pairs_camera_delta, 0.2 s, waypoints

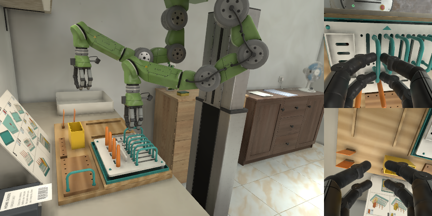R -389 -108 1053, -7 96 28, 66 26 -70, 21, tips 19 -18 147, 18 19 146, -18 18 147, -18 -19 146. L -123 81 923, -1 99 17, 46 15 -88, 3, tips 18 9 146, 18 -9 146, -18 -9 146, -18 9 146. Base. Camera 1274, 7 -96 -28

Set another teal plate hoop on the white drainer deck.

R: position x=+0 y=+0 z=+0 grip=-1 index index_x=+0 index_y=-1 index_z=+0 middle middle_x=+0 middle_y=+0 middle_z=-1 ring ring_x=+0 ring_y=+0 ring_z=+0 | L: position x=-1 y=+8 z=+3 rotation rx=-0.1 ry=+0.3 rz=-0.2 grip=-3 thumb thumb_x=+0 thumb_y=-11 thumb_z=-5 index index_x=+0 index_y=+16 index_z=-8 middle middle_x=+0 middle_y=+16 middle_z=-8 ring ring_x=+0 ring_y=-15 ring_z=-8 | base forward=+0 left=+0 turn_left=+0.0
